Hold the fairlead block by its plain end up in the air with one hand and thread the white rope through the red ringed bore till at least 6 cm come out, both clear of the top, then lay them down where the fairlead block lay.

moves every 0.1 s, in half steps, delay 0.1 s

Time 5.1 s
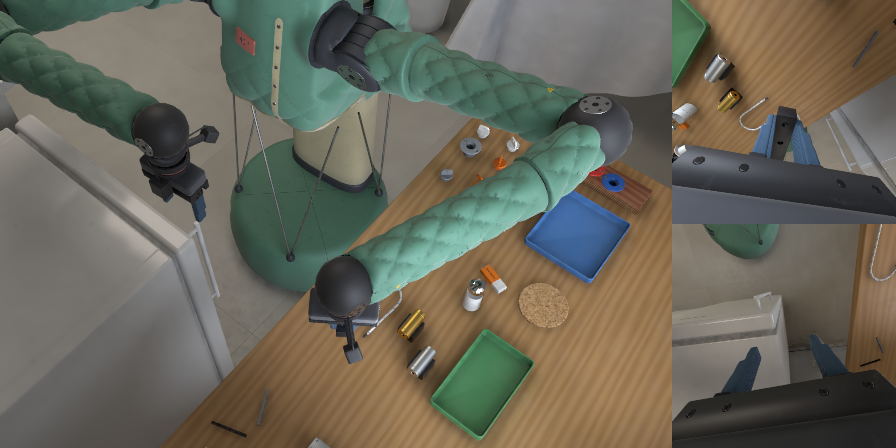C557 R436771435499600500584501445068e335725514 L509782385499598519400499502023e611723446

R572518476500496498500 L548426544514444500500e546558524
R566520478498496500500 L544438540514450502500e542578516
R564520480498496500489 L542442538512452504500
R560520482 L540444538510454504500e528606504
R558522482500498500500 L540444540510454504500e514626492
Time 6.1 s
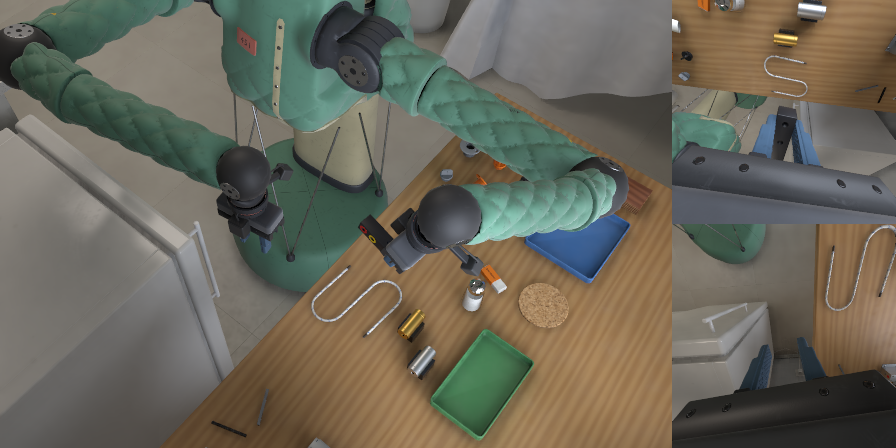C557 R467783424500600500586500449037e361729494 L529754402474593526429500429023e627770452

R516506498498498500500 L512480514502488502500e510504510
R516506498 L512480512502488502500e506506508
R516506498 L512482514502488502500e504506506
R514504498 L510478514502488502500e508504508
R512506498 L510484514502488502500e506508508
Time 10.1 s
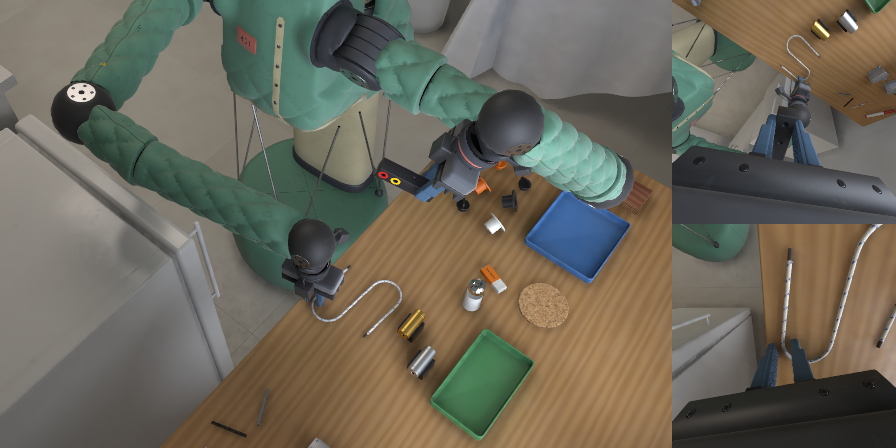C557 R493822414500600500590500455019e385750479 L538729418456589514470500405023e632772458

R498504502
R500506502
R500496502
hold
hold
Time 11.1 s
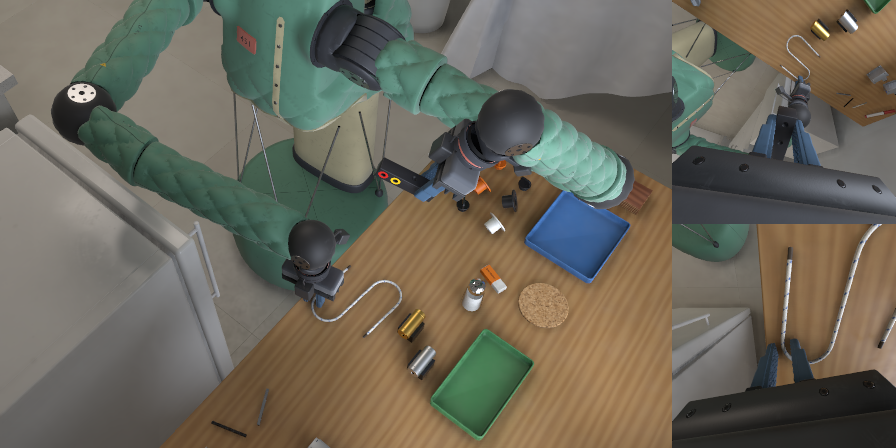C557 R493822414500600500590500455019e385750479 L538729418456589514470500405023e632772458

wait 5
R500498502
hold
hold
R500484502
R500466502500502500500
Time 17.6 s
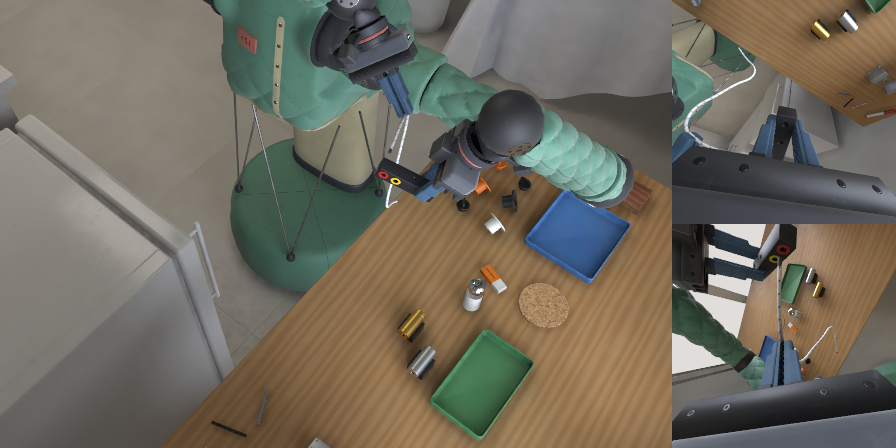C557 R534725454544574449414551500003e392665525 L538729418456589514470500405023e632772458

hold
hold
hold
hold
hold
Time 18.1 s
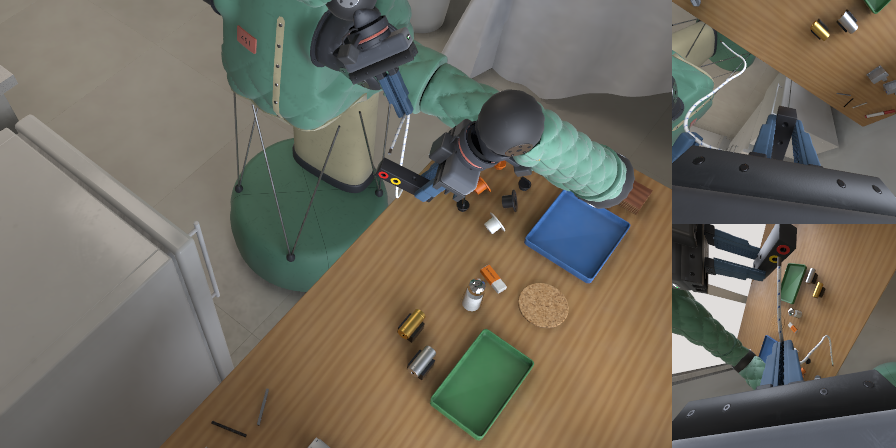C557 R534725454544574449414551500003e392665525 L538729418456589514470500405023e632772458

hold
hold
hold
hold
hold
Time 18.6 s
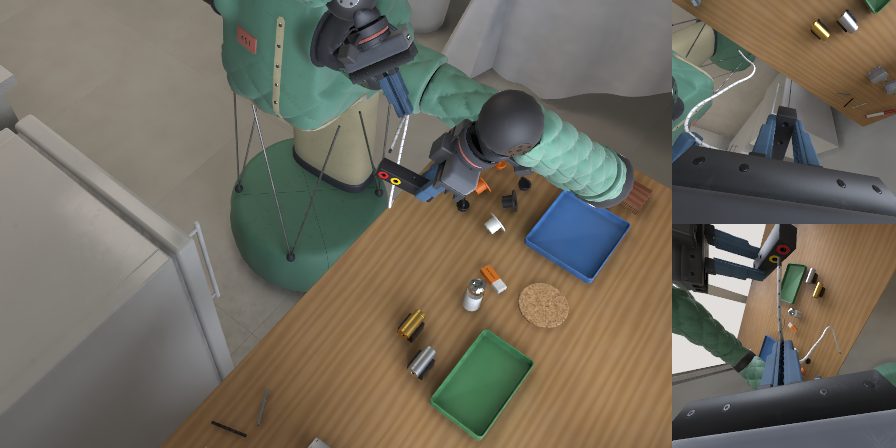C557 R534725454544574449414551500003e392665525 L538729418456589514470500405023e632772458

hold
hold
hold
hold
hold
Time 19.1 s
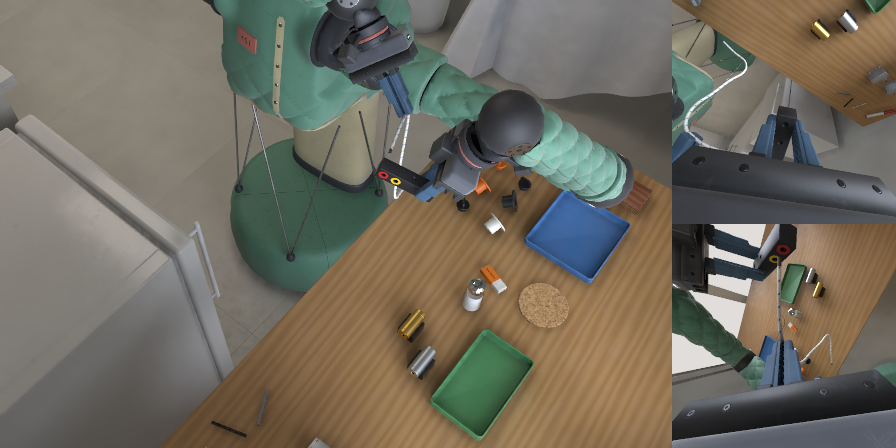C557 R534725454544574449414551500003e392665525 L538729418456589514470500405023e632772458

hold
hold
hold
hold
hold
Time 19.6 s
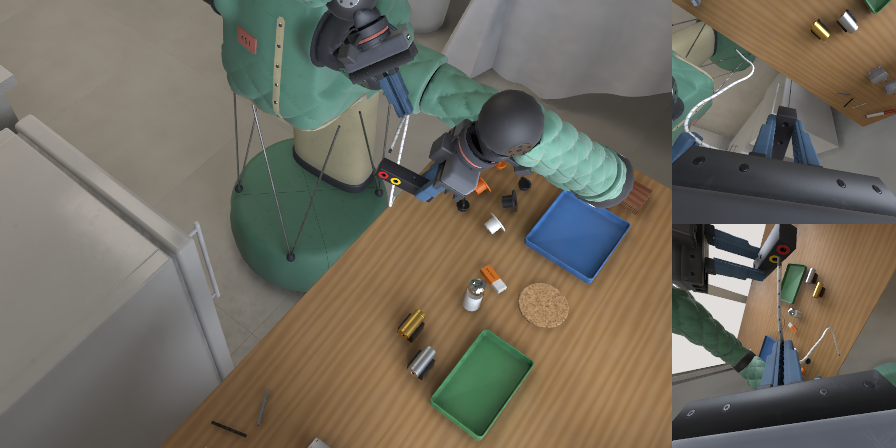C557 R534725454544574449414551500003e392665525 L538729418456589514470500405023e632772458

hold
hold
hold
hold
hold
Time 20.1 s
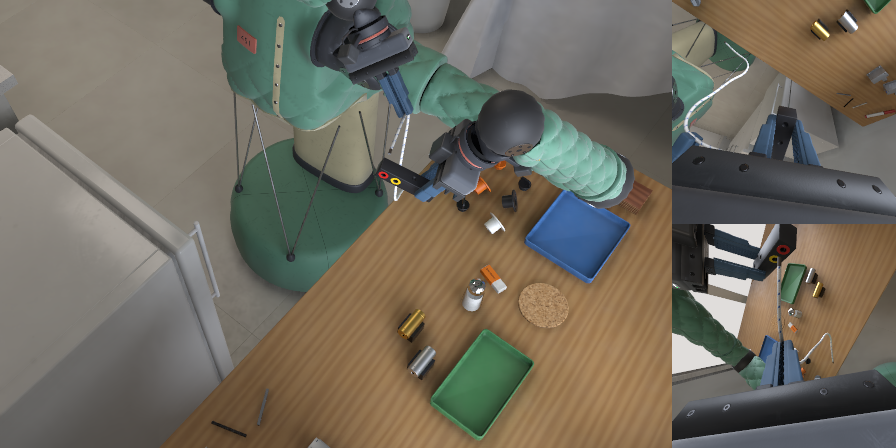C557 R534725454544574449414551500003e392665525 L538729418456589514470500405023e632772458

hold
hold
hold
hold
hold
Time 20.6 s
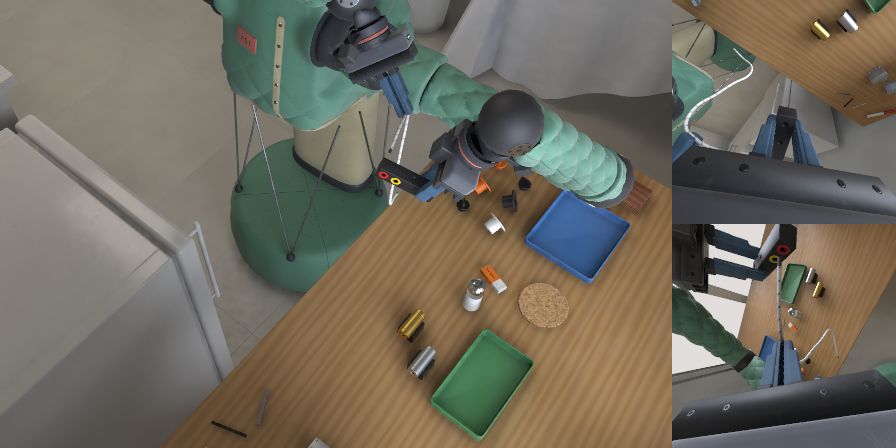C557 R534725454544574449414551500003e392665525 L538729418456589514470500405023e632772458

hold
hold
hold
hold
hold
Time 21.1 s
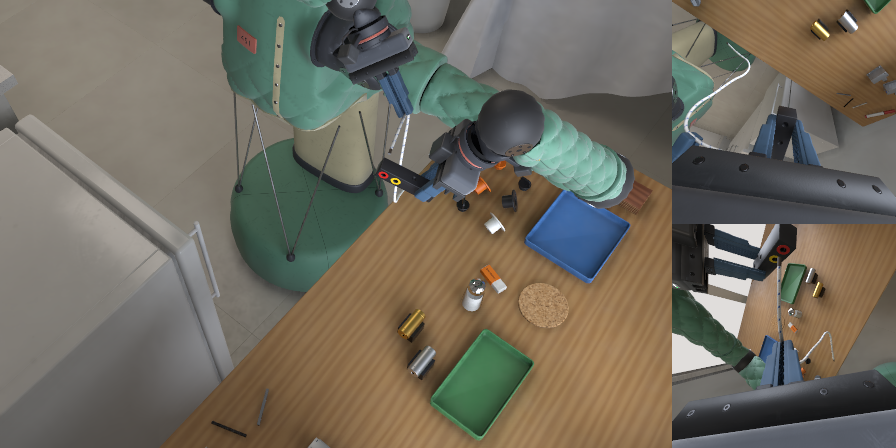C557 R534725454544574449414551500003e392665525 L538729418456589514470500405023e632772458

hold
hold
hold
hold
hold
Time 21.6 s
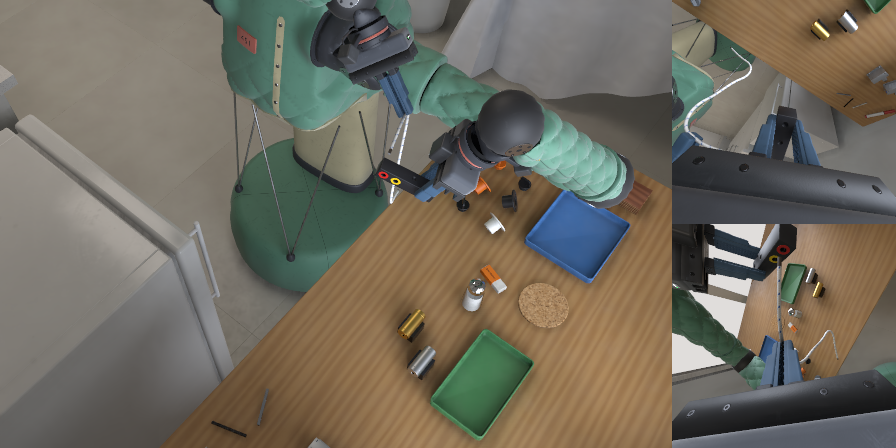C557 R534725454544574449414551500003e392665525 L538729418456589514470500405023e632772458

hold
hold
hold
hold
hold
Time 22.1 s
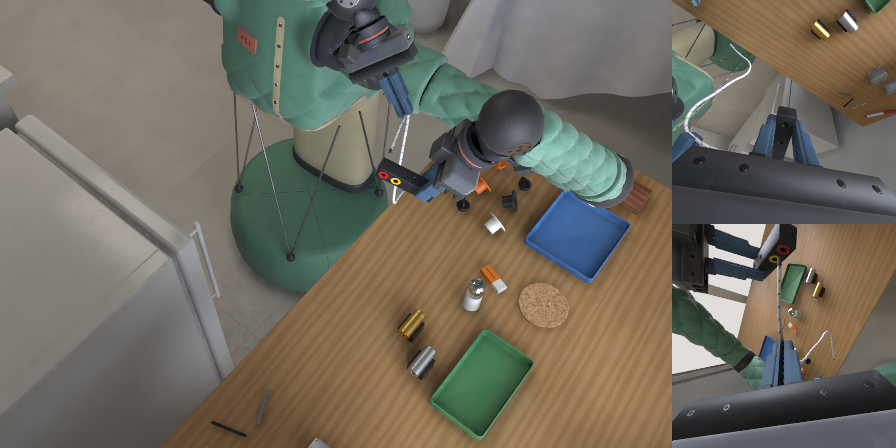C557 R534725454544574449414551500003e392665525 L538729418456589514470500405023e632772458

hold
hold
hold
hold
hold
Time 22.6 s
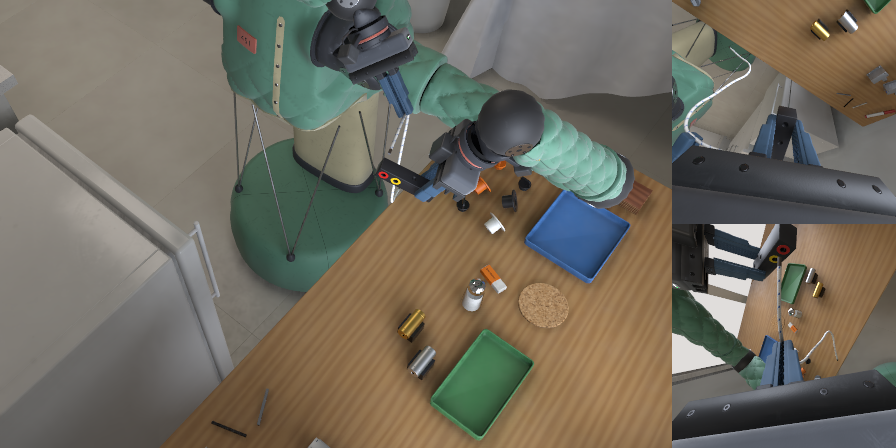C557 R534725454544574449414551500003e392665525 L538729418456589514470500405023e632772458

hold
hold
hold
hold
hold
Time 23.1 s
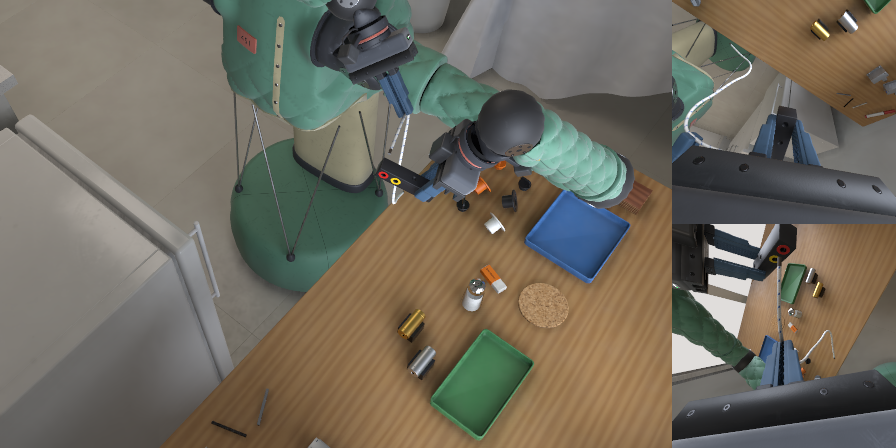C557 R534725454544574449414551500003e392665525 L538729418456589514470500405023e632772458

hold
hold
hold
hold
hold
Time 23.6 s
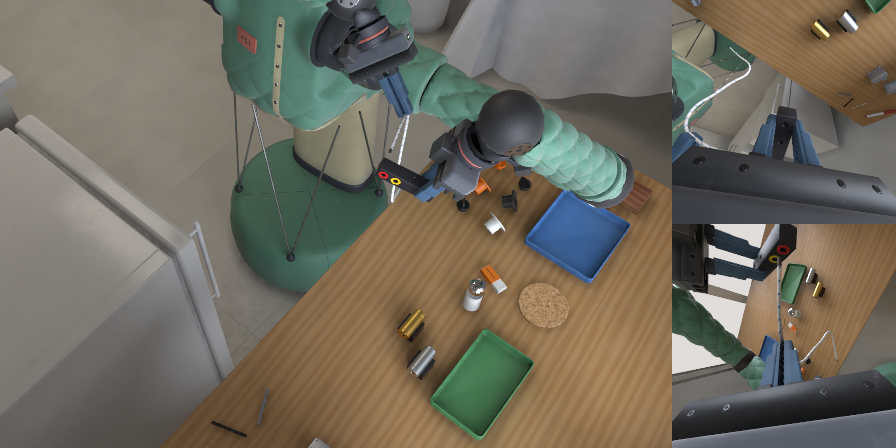C557 R534725454544574449414551500003e392665525 L538729418456589514470500405023e632772458

hold
hold
hold
hold
hold
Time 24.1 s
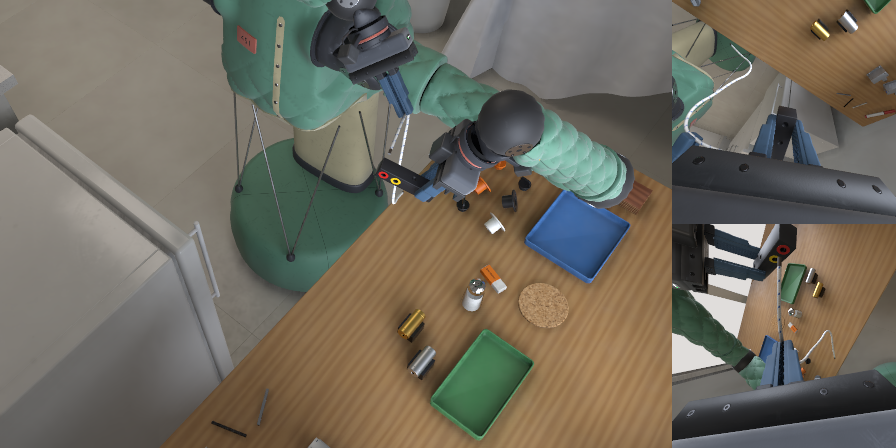C557 R534725454544574449414551500003e392665525 L538729418456589514470500405023e632772458

hold
hold
hold
hold
hold
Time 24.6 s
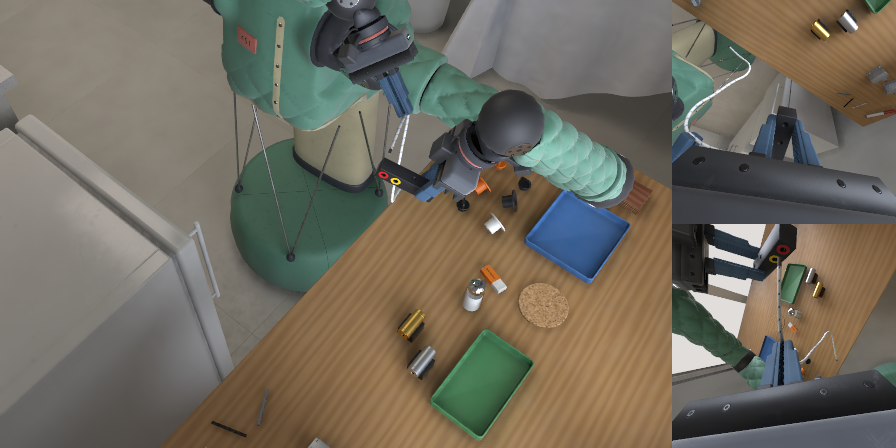C557 R534725454544574449414551500003e392665525 L538729418456589514470500405023e632772458

hold
hold
hold
hold
hold
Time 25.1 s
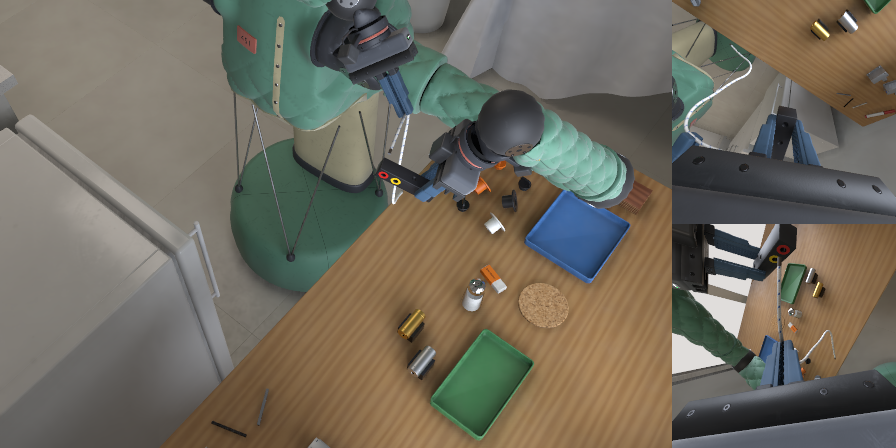C557 R534725454544574449414551500003e392665525 L538729418456589514470500405023e632772458

hold
R498500502
R498502500
R498504496
R498506492
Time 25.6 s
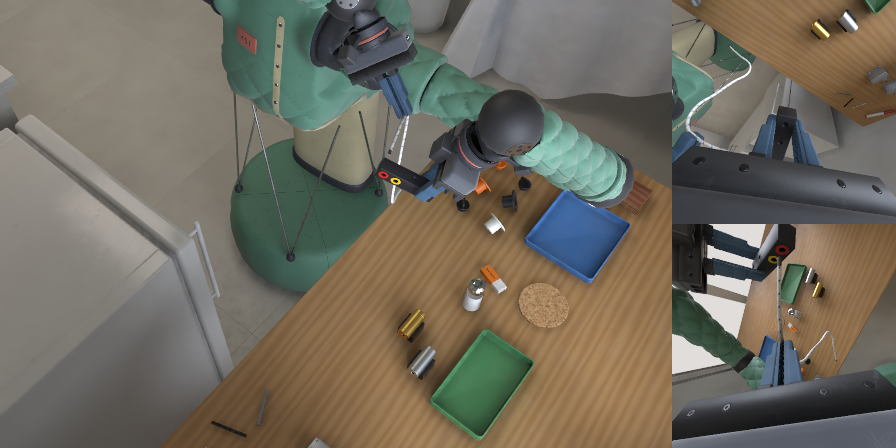C557 R534726453544574449414551500003e392665524 L538729418456589514470500405023e632772458

R496504490
R496498488
R496496488
R494496488
R494496486
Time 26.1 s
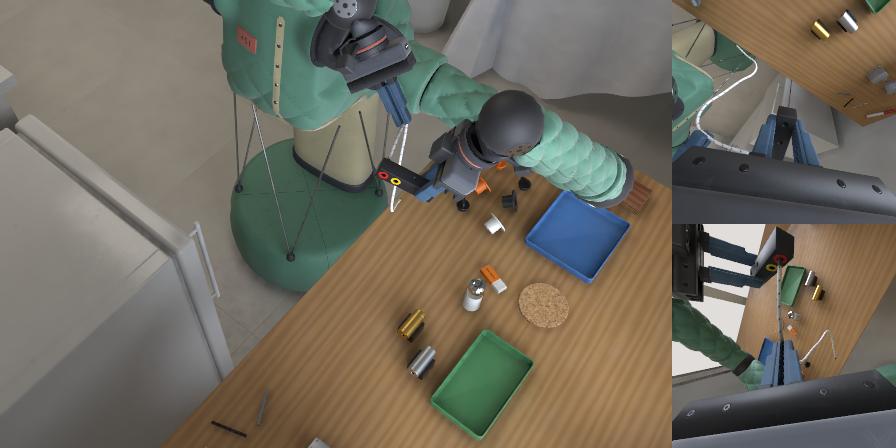C557 R533727450544574449414551501003e391667523 L538729417456589514470500405023e632772458

R492496482
R490494476502500498500
R488490470504500498500
R488488466506500498500
R488486464506500498500
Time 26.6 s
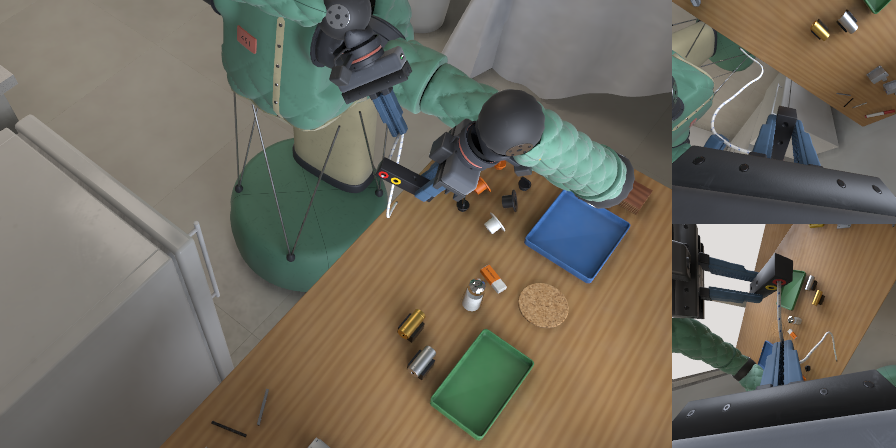C557 R530726442545575451415552501003e389672518 L538729418456589514470500405023e632772458

R486488462506500498500
R486488462506500498500
R488492464506500498500
R490494468504500498500
R492496476502500498500
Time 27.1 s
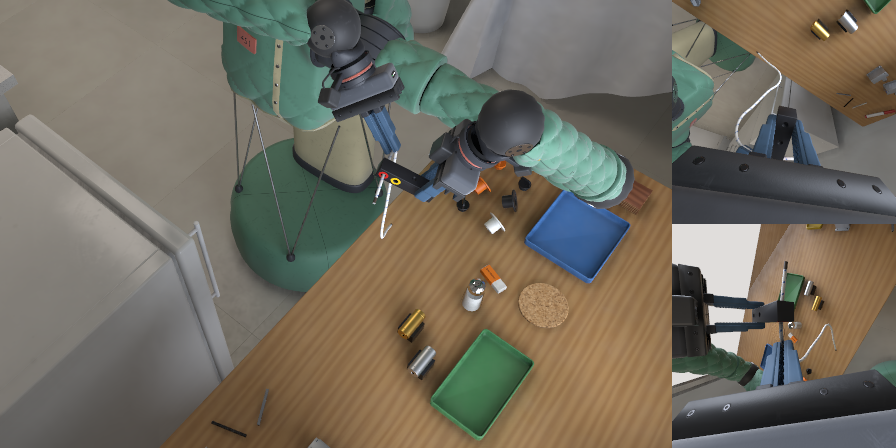C557 R527724431546577455416554505003e387679511 L538729417456589514470500405023e632772458

R492496484502500498500
hold
hold
R500496504
hold
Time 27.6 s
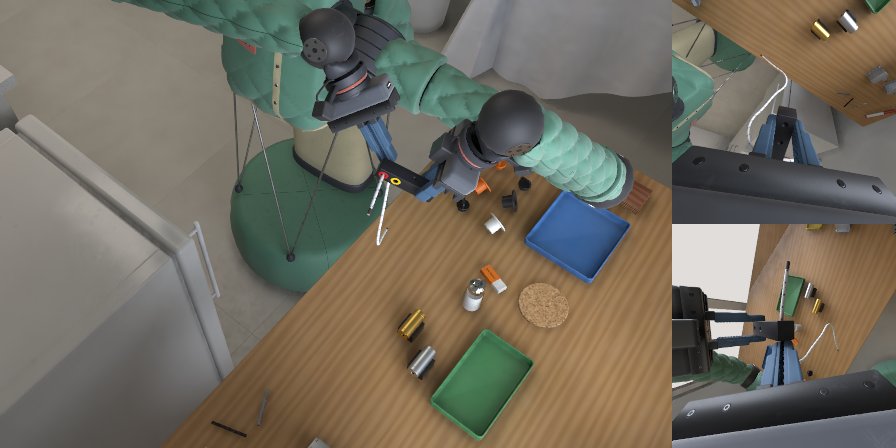C557 R526724428547577457416554505003e387681510 L538729418456589514470500405023e632772458

hold
hold
hold
hold
hold
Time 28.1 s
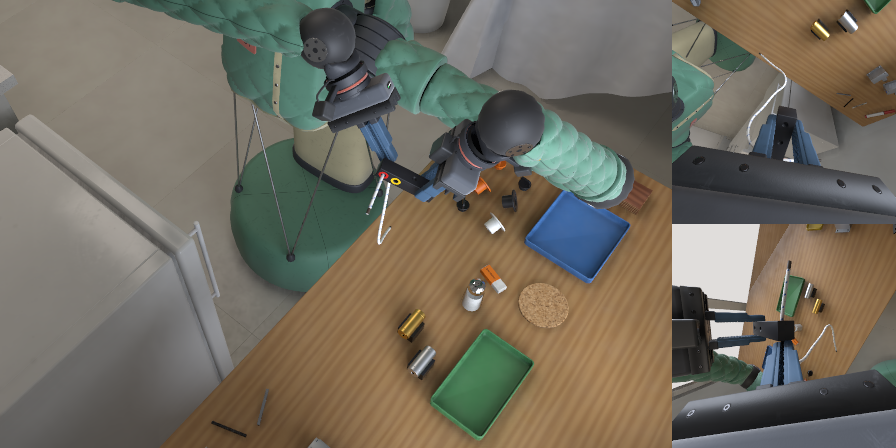C557 R526724428547577457416554505003e387681510 L538729417456589514470500405023e632772458

hold
hold
hold
hold
hold
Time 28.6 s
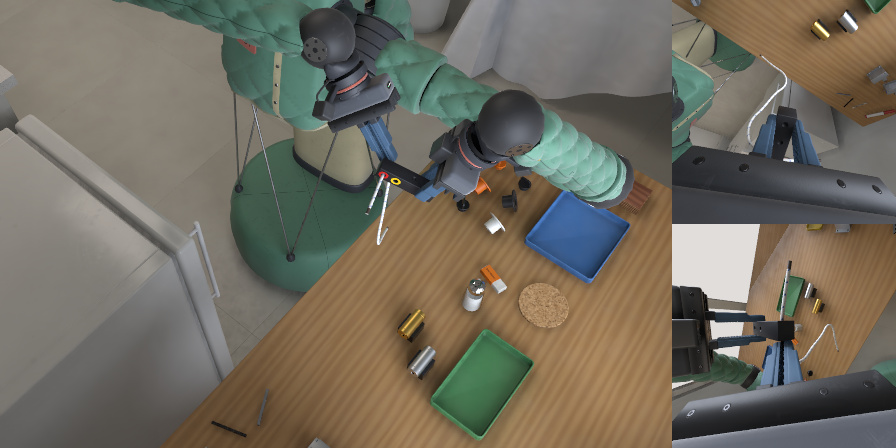C557 R526724428547577457416554505003e387681510 L538729418456589514470500405023e632772458

hold
hold
hold
hold
hold
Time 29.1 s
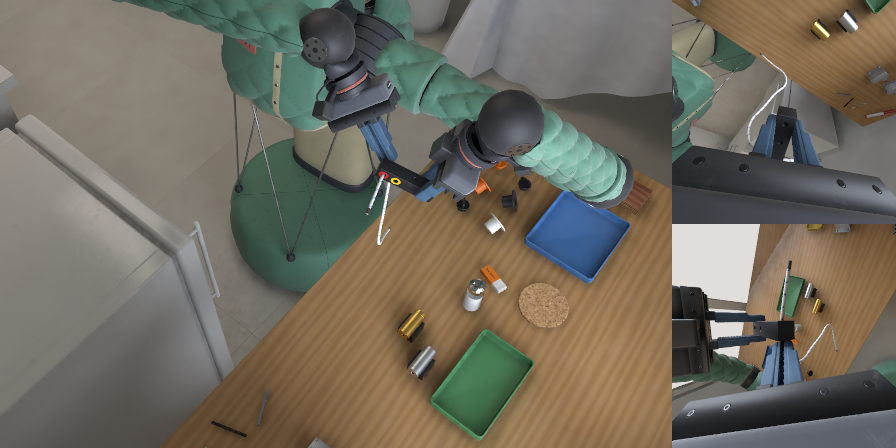C557 R526724428547577457416554505003e387681510 L538729418456589514470500405023e632772458

hold
hold
hold
hold
hold
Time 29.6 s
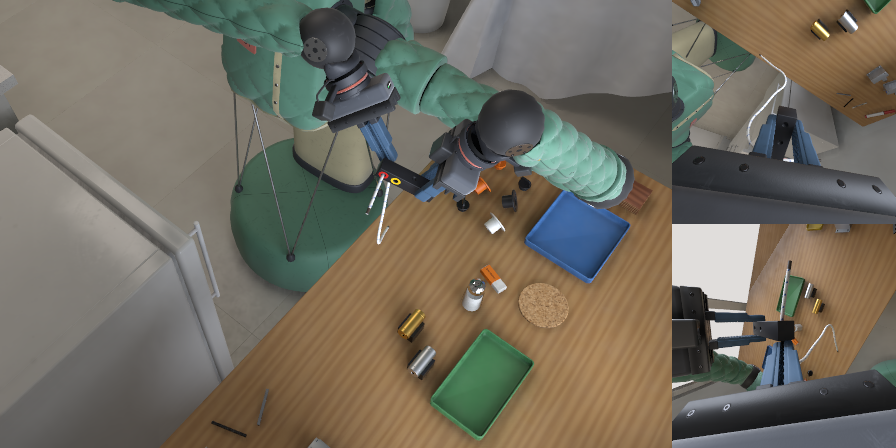C557 R526724428547577457416554505003e387681510 L538729418456589514470500405023e632772458

hold
R500510502500502500500 L498510502500502500500
R500528502500506500500 L498528498500506498500
R500556498500516500500 L494554492498516498500
R498576494500524500500 L490572486498524498500
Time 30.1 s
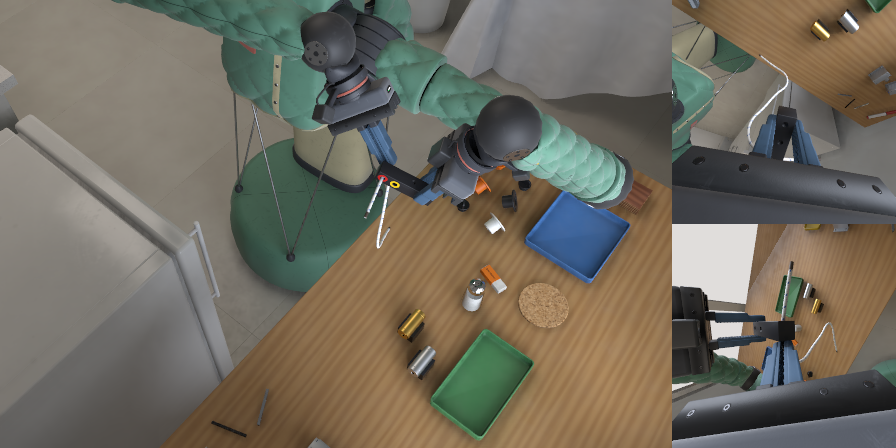C557 R526729427546577455417554509003e389680510 L538734417457589515467500406023e632775459

R496584490498528502500 L486582478498528496500
R492586486498532502500 L480584472498532496500
R490578484500534500500 L474576470496534496500
R486576480500536500500 L470572468496534496500
R484570478500534500500 L468566466496534494500
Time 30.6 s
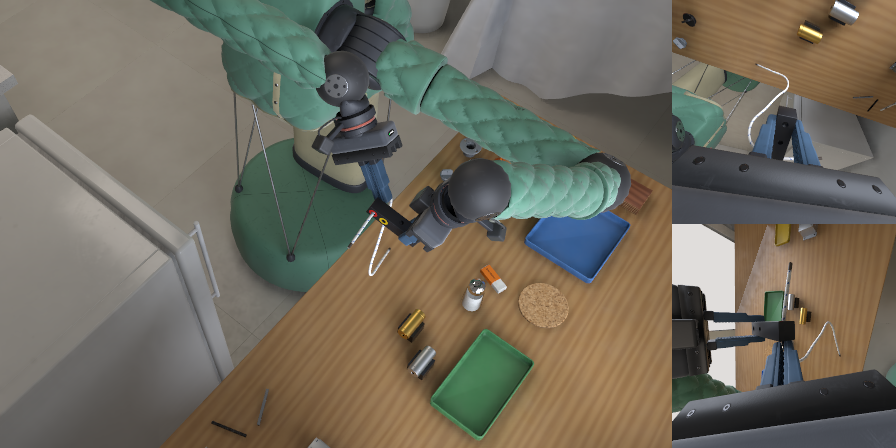C557 R524752423530577444422554532003e403671514 L533756409466591525441500419023e632776459

R484566476500534502500e548526466 L468562466496532496500
R480568472500534502500e524558440 L462564462494534496500
R478572468500534500500e510578426 L460566460494534496500
R474570466498534500500e498596420 L456568460496532496500
R474570464498532500500e490616414 L454566460496530498500
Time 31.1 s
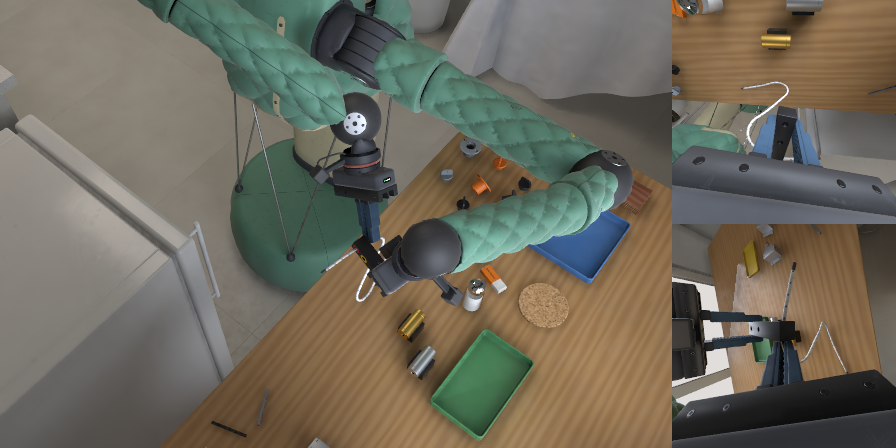C557 R519771414511577438436553555003e407684502 L523775398479593531418501442023e627765452

R472572462500530500500e492616422 L454568458494530500500
R468574462500526500500e492616432 L454570458494526500500
R466574460498516502500e492598448 L456572460496516500500
R462576458498508502500e494576462 L456574458
R462574462e496558472 L460572460498502500500e458474462
